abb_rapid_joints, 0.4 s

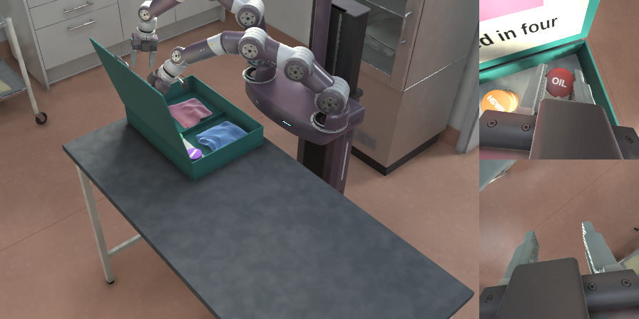R joints 48 14 30 80 7 46 -118, 386 -522 127, 20 -9 -98, 89 -40 22, 60. L joints -55 50 9 57 -38 30 54, 499 -319 112, 59 -31 -75, -46 -89 0, 33. Torso joints 615. Base. Camera 1283 1208 1317, -47 -58 -66, -78 63 0
T_ROB_R: MoveAbsJ [47.9,13.6,29.7,79.5,6.9,45.6,-117.8], vmax, fine, tool0;
T_ROB_R: g_MoveTo 60.4;
T_ROB_L: MoveAbsJ [-55.0,50.2,9.1,57.3,-37.5,30.3,54.5], vmax, fine, tool0;
T_ROB_L: g_MoveTo 32.8;
Set_torso [614.8];
Set_base [0.0,0.0,0.0];

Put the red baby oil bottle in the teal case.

T_ROB_R: MoveAbsJ [47.9,13.6,29.7,79.5,7.0,45.7,-117.8], vmax, fine, tool0;
T_ROB_L: MoveAbsJ [-55.0,52.1,10.9,56.1,-41.0,28.4,58.6], vmax, fine, tool0;
T_ROB_L: g_MoveTo 23.3;
Set_base [0.2,0.2,0.0];
